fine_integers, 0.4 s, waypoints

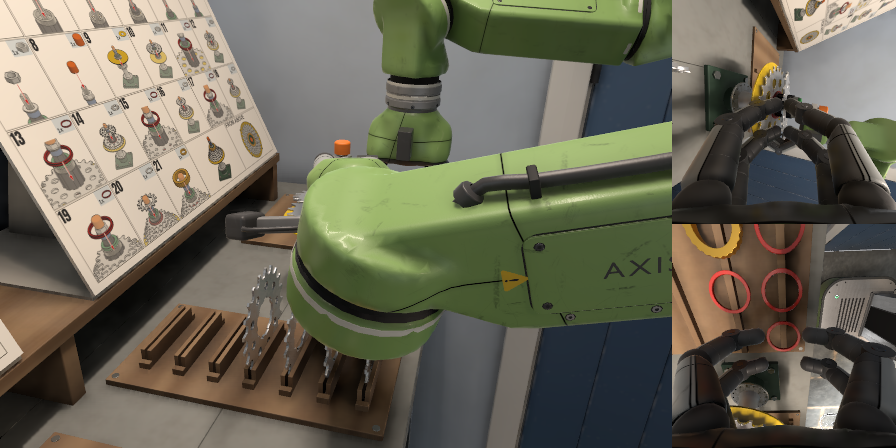R 460 -165 27, 0 0 -100, -100 1 0, 36, tips 18 -26 130, 18 26 130, -18 26 130, -18 -26 131. L 504 -29 107, 28 -92 -28, 8 -27 96, 0, tips 18 7 146, 18 -10 146, -18 -9 146, -18 7 146. Base. Camera 397 435 300, 22 -89 -41, -97 -24 2
45987,-16494,2654,-22139,22271,-32,3595,1838,-2622,13046,1842,2573,13036,-1842,2581,13049,-1842,-2599,13087,50378,-2908,10688,18371,2702,2058,33,1849,667,14583,1842,-966,14615,-1842,-923,14587,-1842,703,14573,0,0,0

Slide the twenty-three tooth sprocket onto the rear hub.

45986,-16487,2658,-22138,22270,-26,3644,1839,-2618,13046,1842,2548,13019,-1842,2646,13038,-1842,-2676,13078,50088,-2042,10533,18376,2704,2058,536,1849,967,14583,1842,-1241,14544,-1842,-1200,14510,-1842,1003,14573,1,-18,-4
